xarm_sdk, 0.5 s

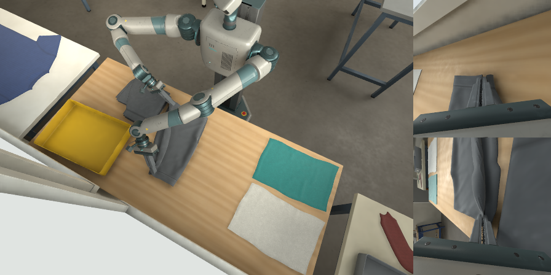R 411 -177 834, 0 71 -71, -1 -71 -71, 4. L 825 -37 837, 45 46 -77, 23 -89 -40, 4. Base. Camera 936 340 1986, -34 -17 -92, -48 87 1
right.set_servo_cartesian([411.2, -176.6, 834.0, -135.0, 0.3, -0.4])
right.set_gripper_position(24)
left.set_servo_cartesian([825.4, -36.7, 836.9, -152.8, -30.2, -0.1])
left.set_gripper_position(26)
base.move(0.0, 0.0, 0.0)

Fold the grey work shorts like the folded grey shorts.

right.set_servo_cartesian([414.2, -179.3, 836.2, -134.9, 0.4, -0.4])
right.set_gripper_position(170)
left.set_servo_cartesian([822.1, -39.6, 835.7, -152.8, -30.1, 0.0])
left.set_gripper_position(172)
base.move(0.0, 0.2, 0.0)
